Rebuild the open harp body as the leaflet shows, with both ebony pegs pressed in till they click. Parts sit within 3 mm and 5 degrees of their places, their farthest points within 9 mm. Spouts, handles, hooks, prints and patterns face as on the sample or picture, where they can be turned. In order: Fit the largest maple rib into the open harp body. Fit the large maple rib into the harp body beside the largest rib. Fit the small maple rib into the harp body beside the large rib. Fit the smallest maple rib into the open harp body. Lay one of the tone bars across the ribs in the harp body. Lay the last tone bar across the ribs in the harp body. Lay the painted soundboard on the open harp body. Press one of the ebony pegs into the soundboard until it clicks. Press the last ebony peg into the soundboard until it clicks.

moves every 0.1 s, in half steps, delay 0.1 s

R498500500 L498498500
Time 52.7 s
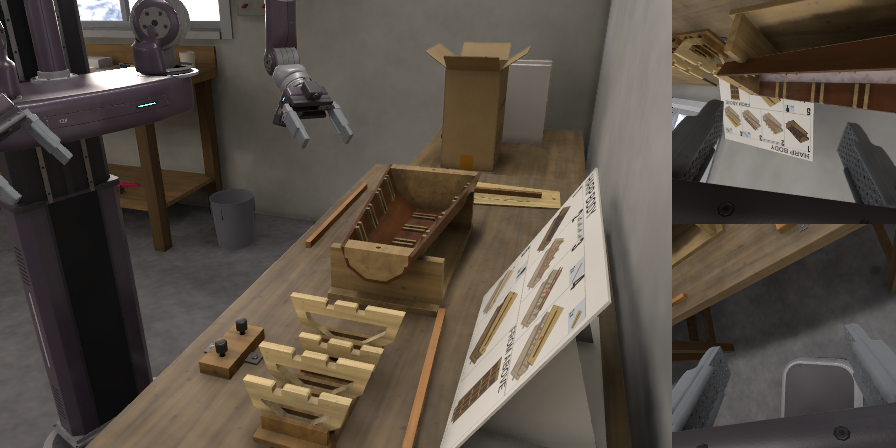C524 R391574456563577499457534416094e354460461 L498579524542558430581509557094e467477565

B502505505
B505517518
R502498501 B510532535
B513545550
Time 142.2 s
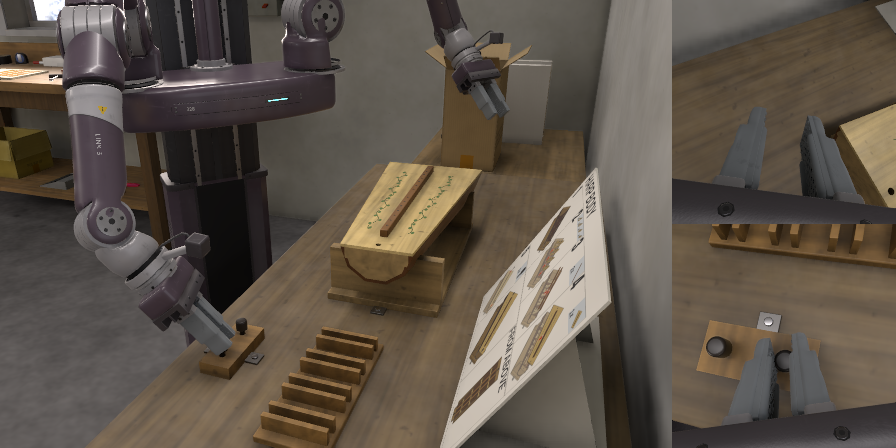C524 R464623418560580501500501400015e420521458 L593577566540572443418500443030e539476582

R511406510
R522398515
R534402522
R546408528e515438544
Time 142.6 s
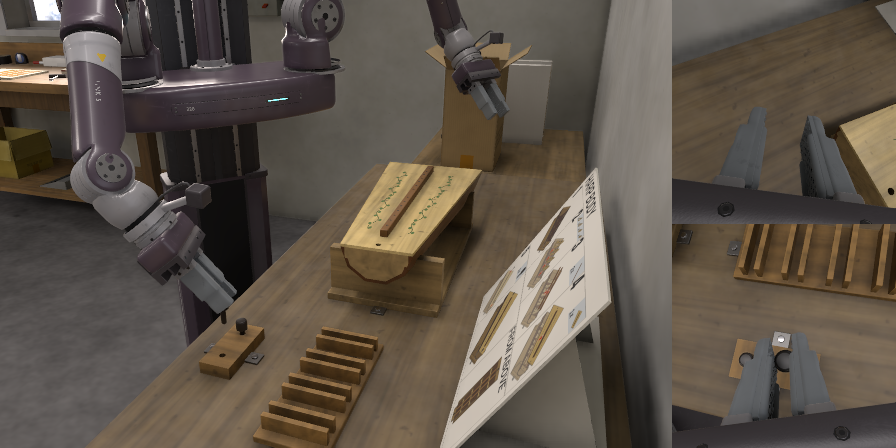C524 R466605420560580500500501400015e420506463 L593577566540572443418500443030e539476582

R556418534501494498500e518446541 Le498500500
R568440543501488498500
R580464550502484500500
R588484555500482500500
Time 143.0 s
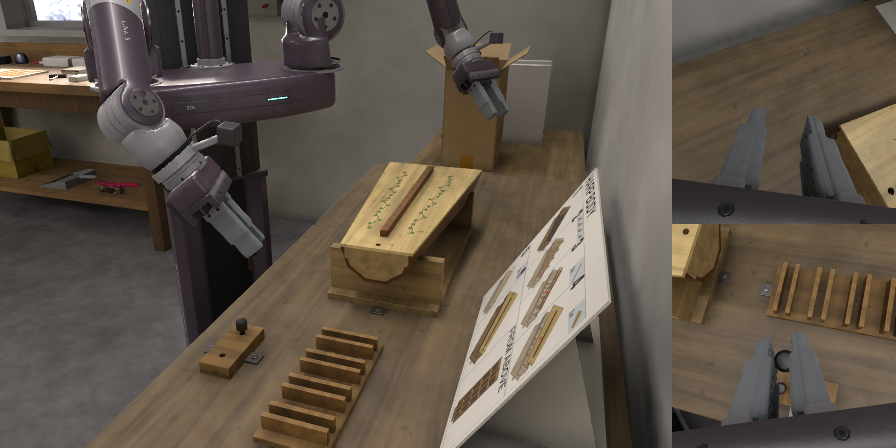C524 R478589427560580503504501400015e424494471 L593577566540572443418500443030e539476582

R592494558500480498500
R592500558501480498500
R590502556502480500500
R590502556500480498500
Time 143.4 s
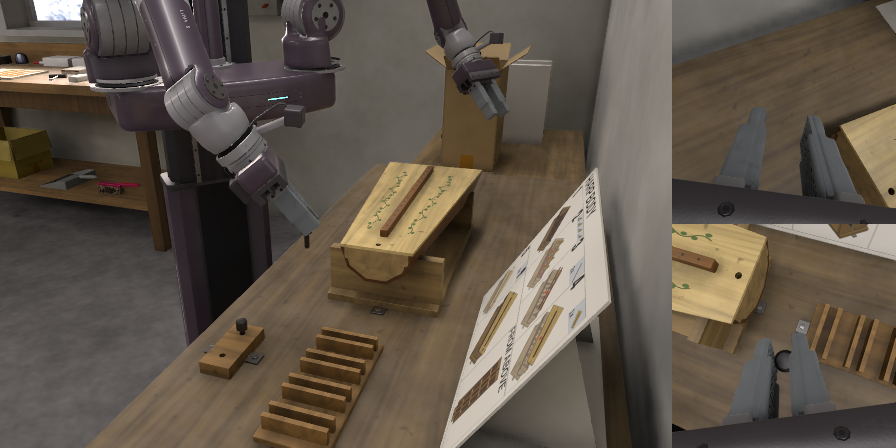C524 R497587438558581511517501401015e434494474 L593577566540572443418500443030e539476582

R588502557500480498500
R581502552501482498500
R566506543501486498500
R542516529500492498500
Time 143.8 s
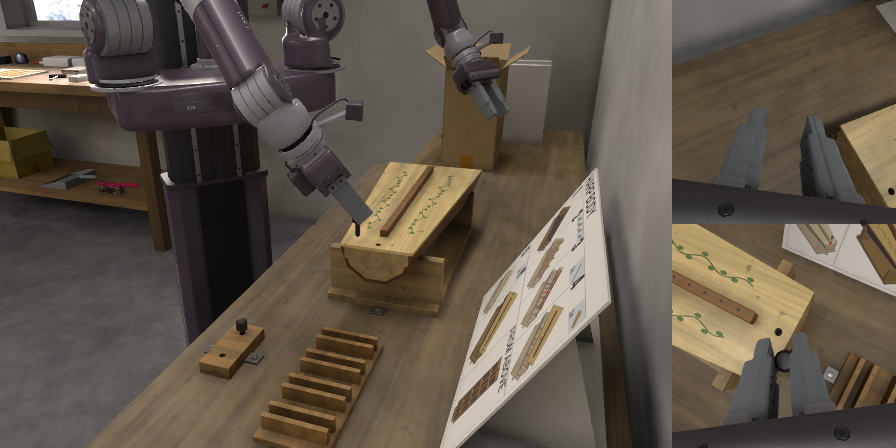C524 R515588450556581519531501405015e445497475 L593577566540572443418500443030e539476582

R520522514500496498500
R503516505
hold
R498500500500500500500
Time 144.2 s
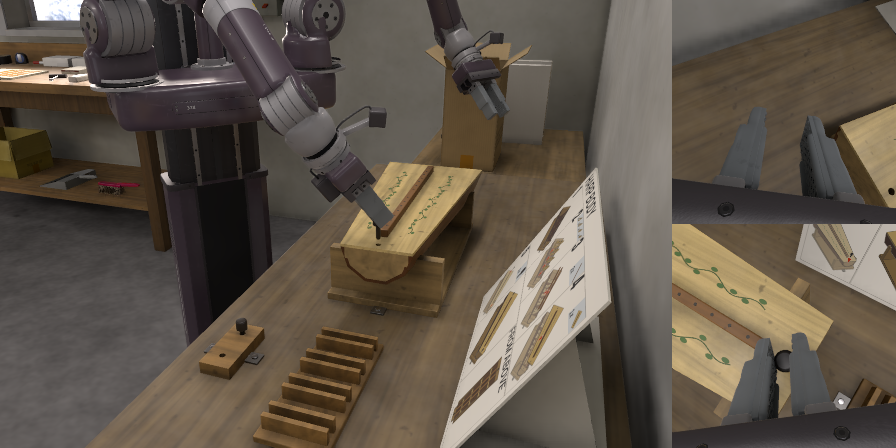C524 R521592453556580522535501406015e449501476 L593577566540572443418500443030e538476582

hold
hold
hold
R498502499
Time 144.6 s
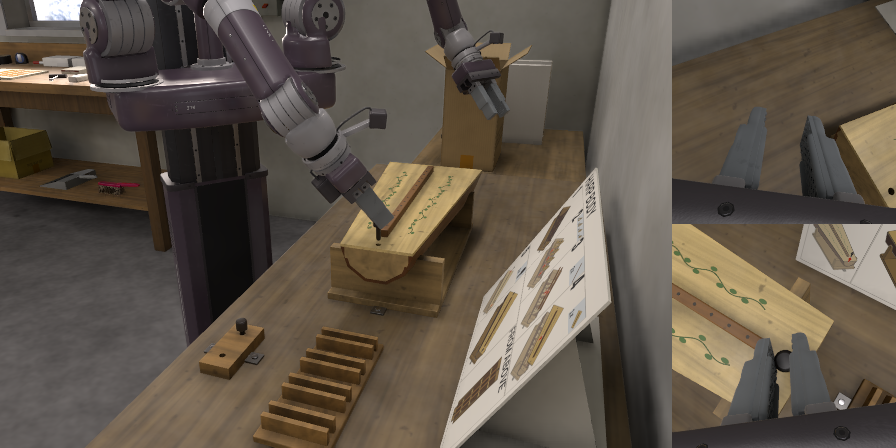C524 R521592453556580522535501406015e450501476 L593577566540572443418500443030e539476582

R498506499
R498508499
R498508500
R498508500
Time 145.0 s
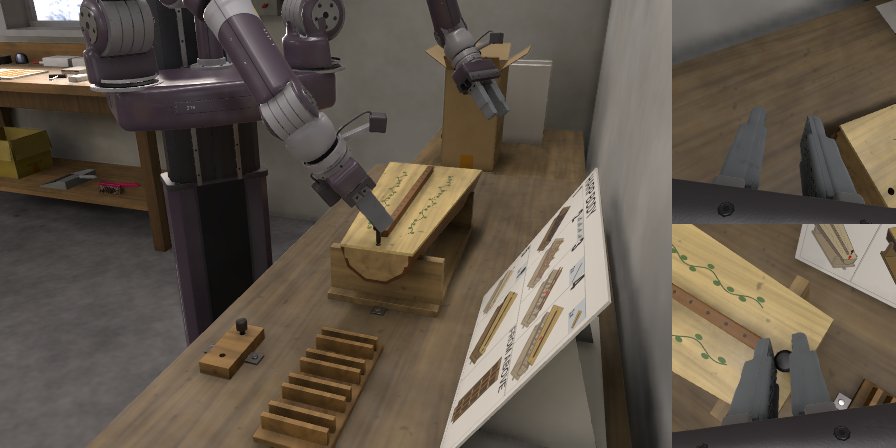C524 R521594453556580522535502406015e450502475 L593577566540572443418500443030e539476582

R498508500
R498508500
R498508500
R498510500
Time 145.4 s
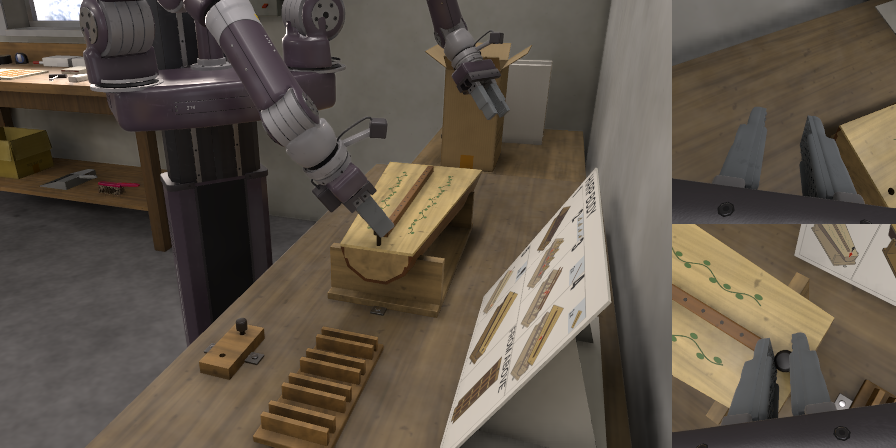C524 R521596453556580522535501406015e450503475 L593577566540572443418500443030e539476582

R498510500
R498510500
R498510500
R498512500
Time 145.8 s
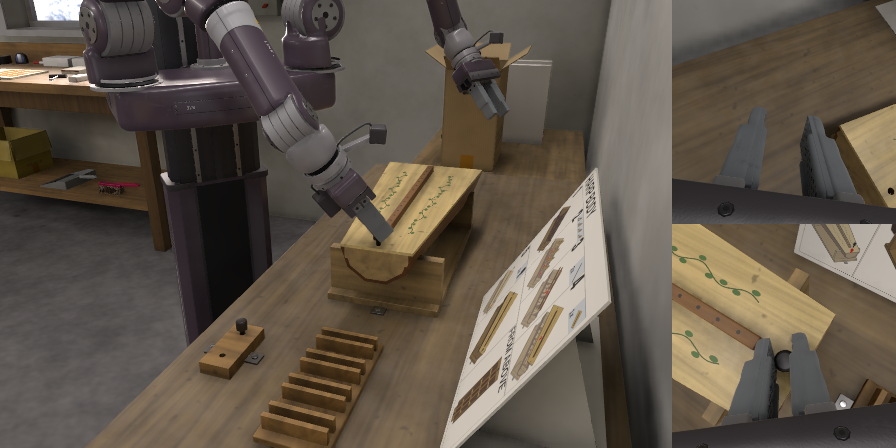C524 R521598453556580522535501406015e451505475 L593577566540572443418500443030e539476582

R498510500
R498510500
R498514500
R498516500
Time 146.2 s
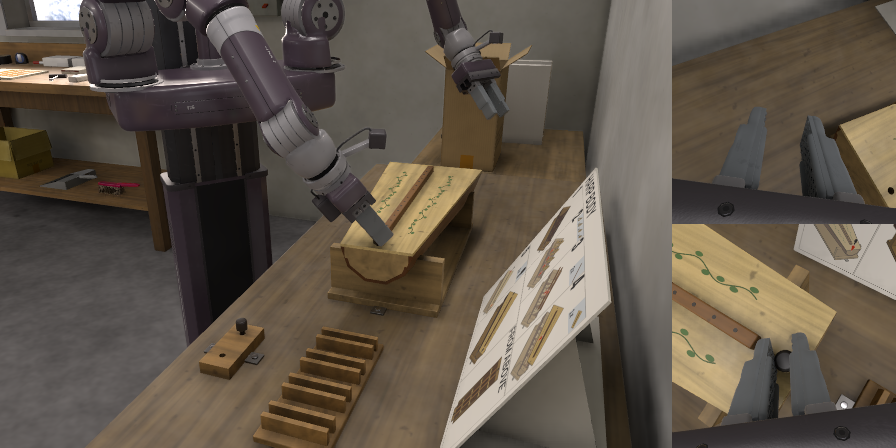C524 R521600453556580522535501406015e451506474 L593577566540572443418500443030e539476582

R498514500
R498514500
R500500498500500500500
R500500500
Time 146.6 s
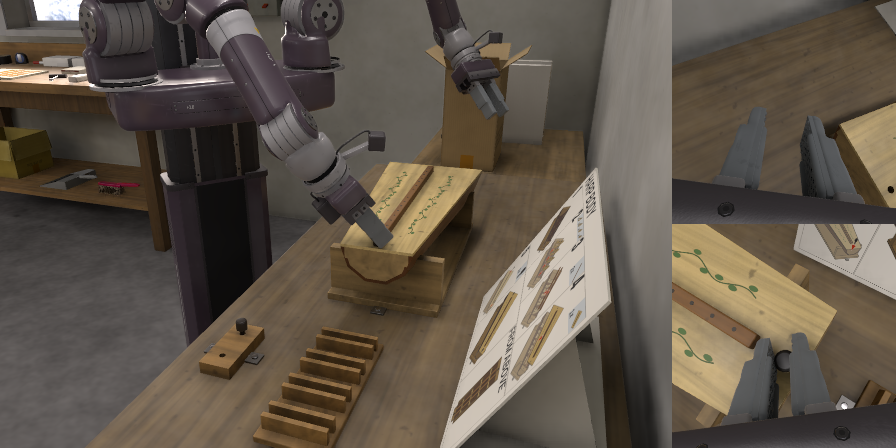C524 R521600453556580522535501406015e451507474 L593577566540572443418500443030e539476582

hold
hold
hold
hold
